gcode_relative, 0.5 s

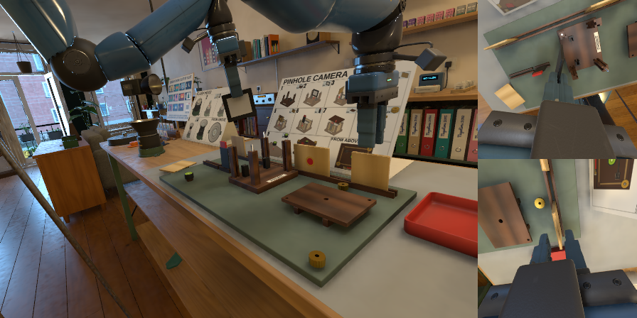R 610 -169 121, 0 0 -100, 100 0 0, 24. L 517 126 238, 15 -2 -99, -49 -87 -5, 3. Base. Camera 147 -376 240, 55 78 -28, 79 -60 -11

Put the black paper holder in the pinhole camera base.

T2 G91 G1 X2.0 Y-41.9 Z-77.0 A1.3 B7.8 C24.4 S0.0
